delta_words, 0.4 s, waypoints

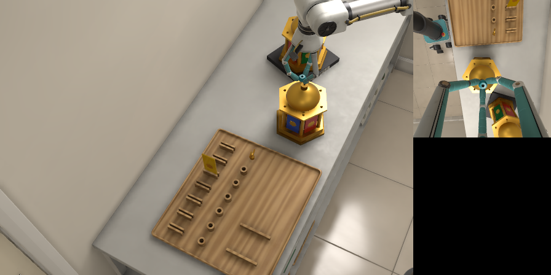R 194 1161 972, 0 100 0, -44 0 90, 16, tips 0 -13 199, 13 8 199, -12 9 199. Base. Camera 2274, -7 83 55, 100 8 0

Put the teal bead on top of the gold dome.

R right 12 down 6 away 19 tipaway 0 close 15t500505499i491496497m507495497
